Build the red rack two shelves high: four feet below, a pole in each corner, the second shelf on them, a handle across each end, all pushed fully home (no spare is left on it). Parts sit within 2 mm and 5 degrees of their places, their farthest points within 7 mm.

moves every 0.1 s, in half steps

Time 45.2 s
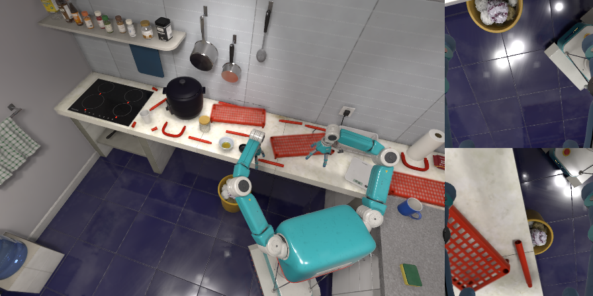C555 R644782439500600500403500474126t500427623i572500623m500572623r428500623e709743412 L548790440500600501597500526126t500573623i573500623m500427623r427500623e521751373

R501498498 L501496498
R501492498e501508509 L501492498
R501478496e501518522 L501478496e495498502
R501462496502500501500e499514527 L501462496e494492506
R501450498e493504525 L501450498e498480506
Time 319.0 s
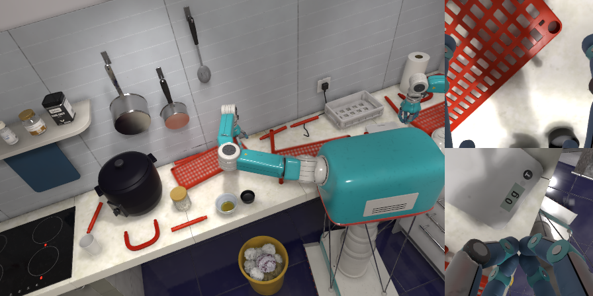C545 R675776535499600500482500402004t500491624i509500623m500509624r491500624e743726506 L467786544499600500588501547126t500573623i573500623m500428623r428500623e465736471

Le504474495
L499498498e504476499
L499498498500498500500e504478499
Le503482498
R499496498 L500498497e504482502
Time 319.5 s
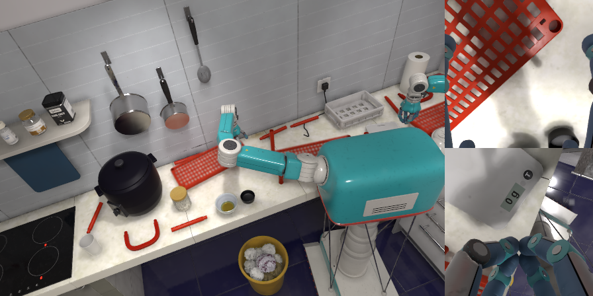C545 R675776535499600500482500402004t500491624i509500623m500509624r491500624e743726506 L466786544499600500588501547126t500573623i573500623m500428623r428500623e466730471

Le504482499
hold
hold
hold
Lt500496500i505500498m500489495r494500498
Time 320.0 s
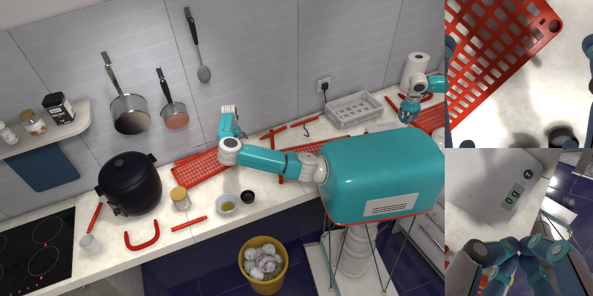C545 R675776535499600500482500402004t500491624i509500623m500509624r491500624e743726506 L466786544499600500588501547126t500573623i573500623m500428623r428500623e467728471

Lt500497500m500483491
Lt500497500m500483490
Lt500496500i502500499m500486490
Lt500495500m500488490
Lt500495500
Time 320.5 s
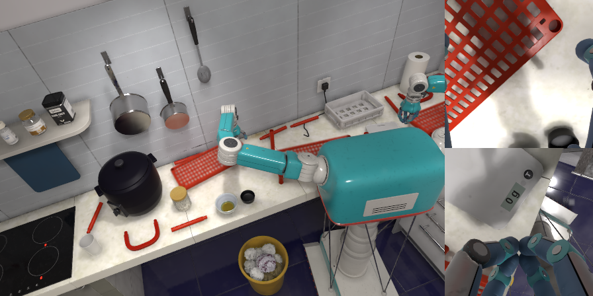C545 R675776535499600500482500402004t500491624i509500623m500509624r491500624e743726507 L466786544499600500588501547126t500566623i577500621m500407611r422500621e467728471

Lt500495500
Lt500495500
Lt500495500
R500498497 L501498502t500495500e502494503
Lt500495500
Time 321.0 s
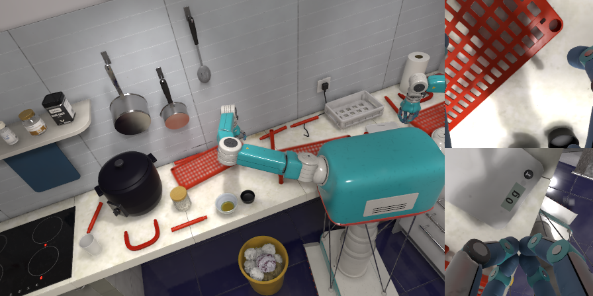C545 R675776535499600500482500402004t500491624i509500623m500509624r491500624e743726507 L466786544499600500588501547126t500559623i578500621m500403607r422500621e467727471

R502498499 L502496499t500495499
L500498500t500496499
L503502510t500496499
L507508524502502499500t500496499
L514520547t500497499
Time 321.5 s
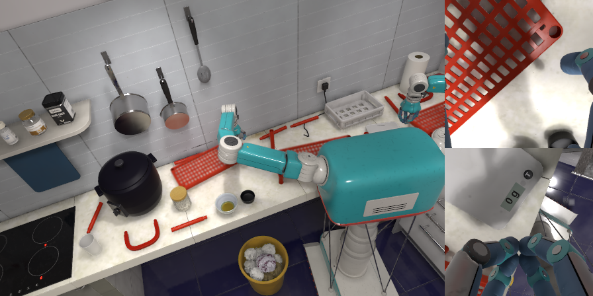C545 R675776535499600500482500402004t500491624i509500623m500509624r491500624e743726507 L467787547500600500588500547126t500552622i578500621m500403607r422500621e467728474

L517530564t500498499
L519538575t500497499
L520542576t500498499
L515544563
L510544545503500500500
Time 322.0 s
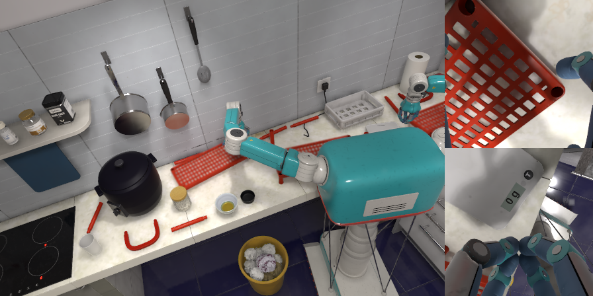C545 R675776535499600500482500402004t500491624i509500623m500509624r491500624e743726507 L472797564500600500589500547126t500548620i578500621m500403607r422500621e474736493

L507534524t500501500
L504522509t500501501
L501508502t500501501
L499500498t500501501
hold
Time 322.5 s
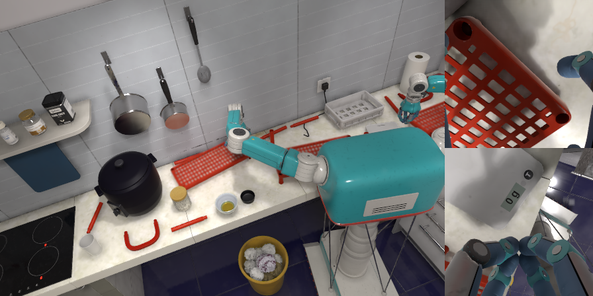C545 R675776535499600500482500402004t500491624i509500623m500509624r491500624e743726507 L473804569500600501588499547126t500550621i578500621m500403607r422500621e475739497

Lt500499499
L502498499t500499499
L502506499
L502514499
L500526497
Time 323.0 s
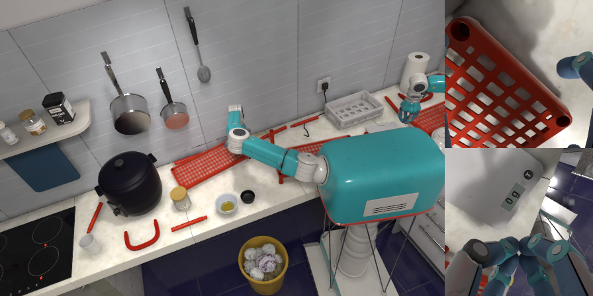C545 R675776535499600500482500402004t500491624i509500623m500509624r491500624e743726507 L473806569500600501588499547126t500549620i578500621m500403607r422500621e475740497

L502532499t500501501
L502528499
L502520499
L500508497t500499499
Lt500499499
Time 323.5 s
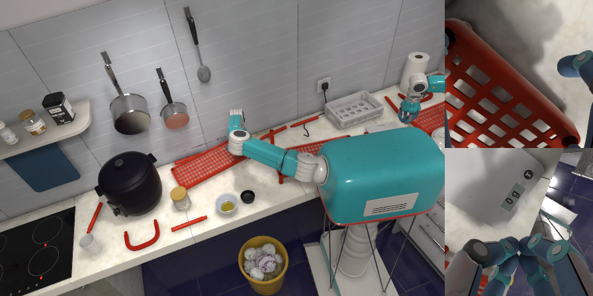C545 R675776535499600500482500402004t500491624i509500623m500509624r491500624e743726507 L474813569500600501588499547126t500550621i578500621m500403607r422500621e476743498

hold
hold
L497498500
Lt500501501
hold
